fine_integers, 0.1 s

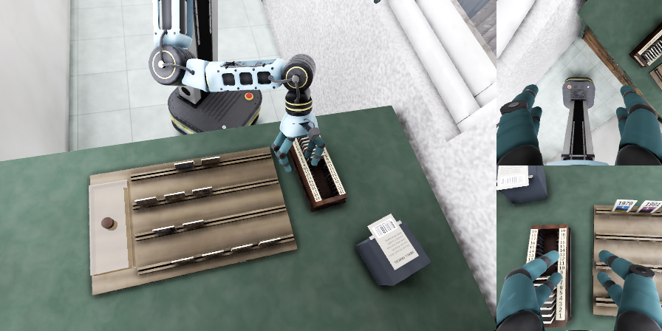R 555 -417 107, 44 -38 -82, -66 -75 -1, 54, tips 19 -35 131, 19 35 131, -19 36 131, -19 -35 131. L 494 -5 336, 0 0 -100, 0 -100 0, 112, tips 19 66 131, 19 -66 131, -19 -66 131, -19 66 131. Base. Camera 556 -771 759, -14 38 -92, 84 54 10
55531,-41697,10700,26310,-9927,8396,5449,1858,-3545,13088,1857,3524,13106,-1857,3552,13106,-1857,-3535,13104,49352,-464,33560,-31399,2,48,11170,1857,6610,13104,1857,-6607,13105,-1857,-6607,13105,-1857,6614,13101,0,0,0

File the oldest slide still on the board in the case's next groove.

51904,-46260,10707,26147,-10086,8285,5396,1858,-3523,13087,1857,3488,13103,-1857,3516,13103,-1857,-3498,13101,49363,-448,33558,-31406,0,23,11170,1857,6610,13104,1857,-6607,13105,-1857,-6607,13104,-1857,6614,13101,10,16,3
